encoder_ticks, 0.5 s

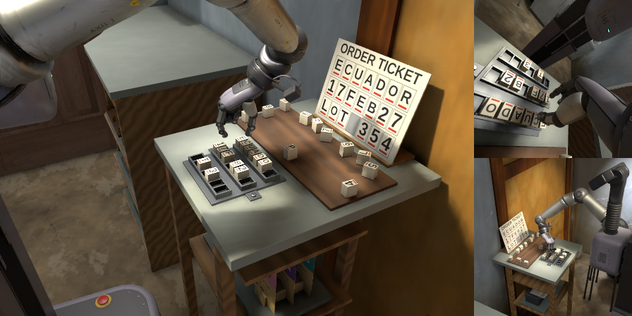R joints 119 14 29 82 -11 -75 -146, 443 -60 869, 3 9 -100, -95 30 -1, 21, tips 12 16 105, 13 63 105, 5 37 62, -8 34 56. Torso joints 730. Base. Camera 210 -701 1261, 28 78 -55, 93 -36 -2
3404,2202,2381,2979,1928,1198,391,21,12,16,105,13,63,105,5,37,62,-8,34,56,730,0,0,2048

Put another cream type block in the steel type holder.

3253,2096,2443,2663,2113,1378,655,21,12,16,105,13,62,105,5,37,62,-8,34,56,730,0,0,2048
